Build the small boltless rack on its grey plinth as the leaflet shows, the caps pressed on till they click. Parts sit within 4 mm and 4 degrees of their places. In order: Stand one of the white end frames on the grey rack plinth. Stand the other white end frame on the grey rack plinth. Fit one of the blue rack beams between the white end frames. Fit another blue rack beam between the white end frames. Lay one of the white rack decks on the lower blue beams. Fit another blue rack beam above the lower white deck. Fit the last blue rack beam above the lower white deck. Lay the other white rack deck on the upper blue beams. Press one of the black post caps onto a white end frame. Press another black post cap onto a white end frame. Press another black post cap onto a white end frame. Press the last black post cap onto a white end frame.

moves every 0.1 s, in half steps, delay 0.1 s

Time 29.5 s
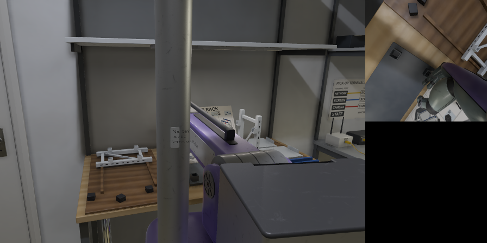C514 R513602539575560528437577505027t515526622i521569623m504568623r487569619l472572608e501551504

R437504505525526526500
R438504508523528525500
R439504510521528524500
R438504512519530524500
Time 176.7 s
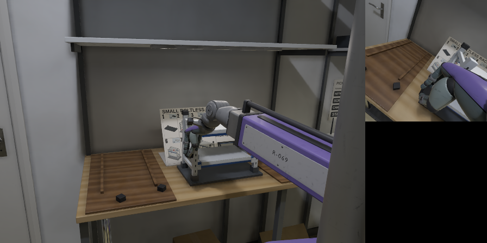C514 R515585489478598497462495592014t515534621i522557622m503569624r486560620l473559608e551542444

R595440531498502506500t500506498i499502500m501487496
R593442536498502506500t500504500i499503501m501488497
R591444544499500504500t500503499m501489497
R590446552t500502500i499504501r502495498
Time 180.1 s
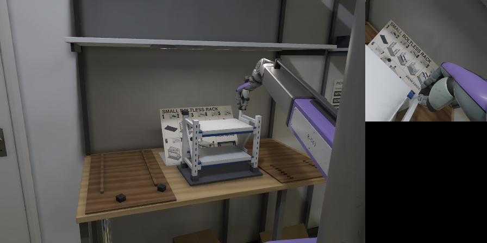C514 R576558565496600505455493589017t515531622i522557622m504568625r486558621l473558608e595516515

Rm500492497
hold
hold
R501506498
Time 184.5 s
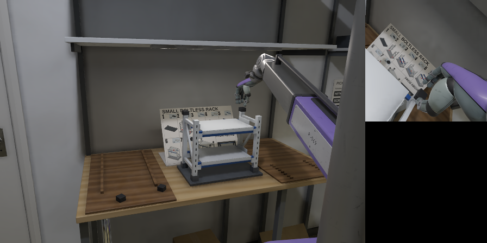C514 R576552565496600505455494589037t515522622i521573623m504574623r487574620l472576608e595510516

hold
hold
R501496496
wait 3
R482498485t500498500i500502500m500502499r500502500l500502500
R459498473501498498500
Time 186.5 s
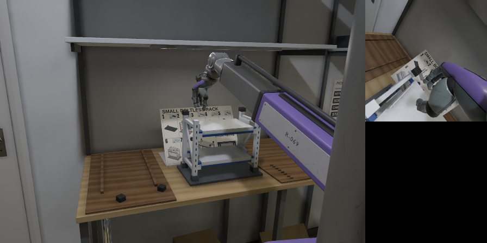C514 R521551533507599510447495584040t515520622i521575623m504575623r487576620l472577607e547510486

R416524435497490501500
R419532434497488501500
R425540434495488502500
R430548434494488504500
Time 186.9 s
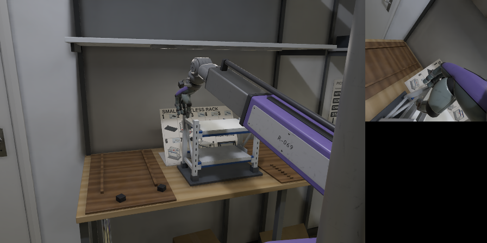C514 R503557519507599509441497580040t515520622i521575623m504575623r487576620l472577607e533515475

R434552433492486506500
R436556434491486508500
R437558436494488506500
R437558438494490506500
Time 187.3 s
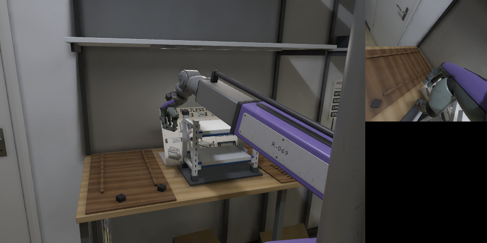C514 R487571504502600504433499574040t515520622i521575623m504575623r487576620l472577607e522527464

R437560438494490504500
R436562440495492502500
R436562440497494503500
R434562441497494503500
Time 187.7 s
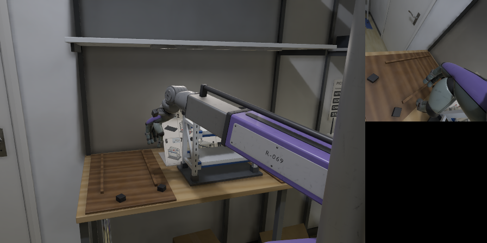C514 R474584491500600500429500570040t515520622i521575623m504575623r487576620l472577607e512538455

R433562443
R432564445
R432566445500498500500
R434564446
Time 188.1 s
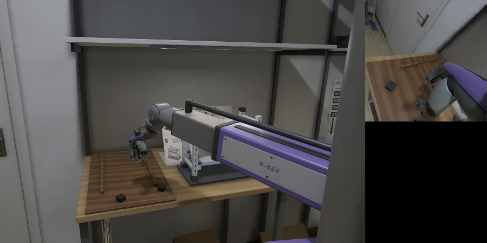C514 R459598479500600500427500569040t515520622i521575623m504575623r487576620l472577607e500549446

R435564448
R442564453
R461558465
R482544483
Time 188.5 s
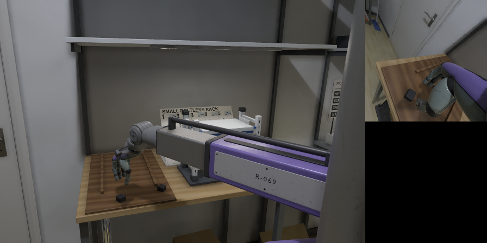C514 R447612470500600500427500568040t515520622i521575623m504575623r487576620l472577607e490561438

R498526495
hold
R503498499500498500500
hold
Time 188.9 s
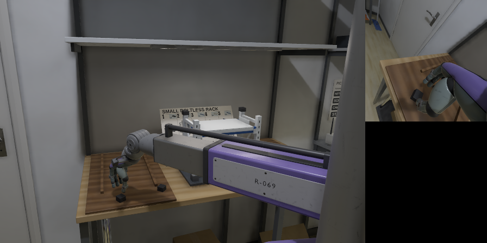C514 R447615469500600500427500568040t515520622i521575623m504575623r487576620l472577607e490564438

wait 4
R502498501
hold
R504498501
hold
hold
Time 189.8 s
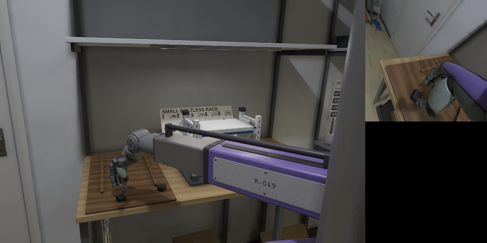C514 R447615470500600500426500568040t515520622i521575623m504575623r487576620l472577607e490564438

hold
R503514499
R504530499
R504536501
R502532501
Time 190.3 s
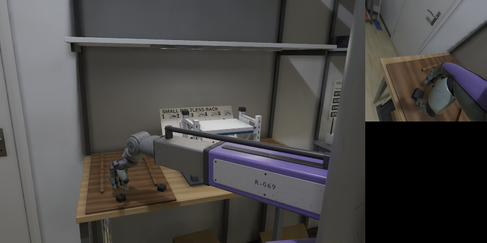C514 R447619470500600500426500568040t515520622i521575623m504575623r487576620l472577607e490568438

R503530499
R503524499
R503514499
hold
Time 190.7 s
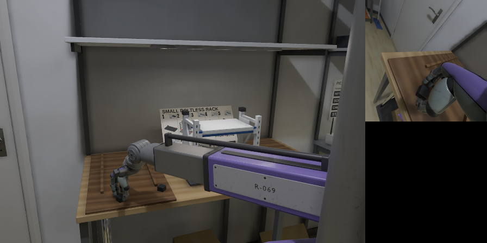C514 R447625470500600500426500568040t515520622i521575623m504575623r487576620l472577607e490573438

hold
Rt500502500m500498500r500498500l500498500
Rt500505500i500496500m500494500r500494500l500494500
Rt500509500i500493500m500491500r500491500l500491500
Rt500511500i500490500m500489500r500489500l500491500
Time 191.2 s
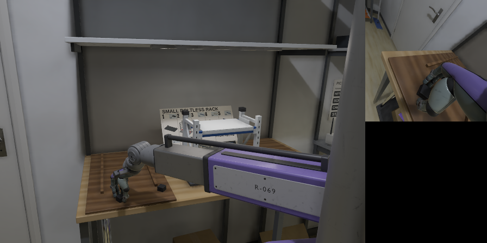C514 R447626470500600500426500568032t515524622i521572623m504570623r487571620l472572607e490573438

Rt500509500i500490500m500494500r500494500l500493500
Rt500498500i500497500m500499500r500495500l500495500
Rt501509497i500497499m500496498r500497500
Rt503526489i500489497m500491496
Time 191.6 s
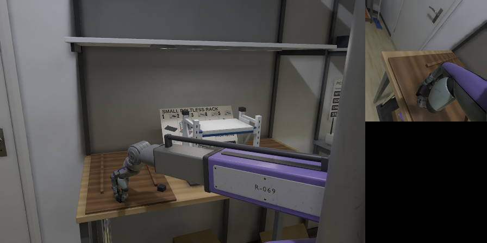C514 R447626470500600500426500568025t515527622i521566623m504566623r487563620l472564607e490573438

Rt505540479i499481494m500487495
Rt506542476i499477492m501485494
Ri499474491m501483493r500499500l500499500
Rt505539478l500498500
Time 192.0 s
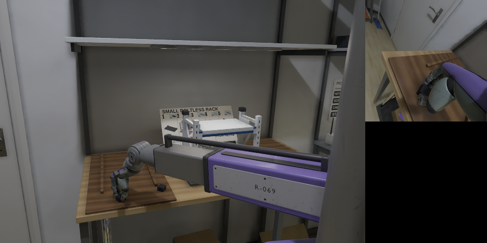C514 R447626470500600500426500568021t516532621i520568623m504566624r487562620l472564607e490573438

R502494501t505537479r500499500
R502476501t504535482i499476493m501484494
R503458499t503531485i499479494m501485494
R503450499t502528487i500480494m501486494
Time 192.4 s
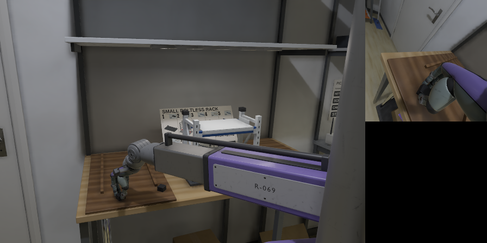C514 R447622470500600500426500568021t516531621i520568623m504566624r487561620l472562607e490569438

R503454499t502525489i501481495m501487495
R503472499t501523490i500483495
Rt501523491i499484496m500488496
Rt501523491i499485496
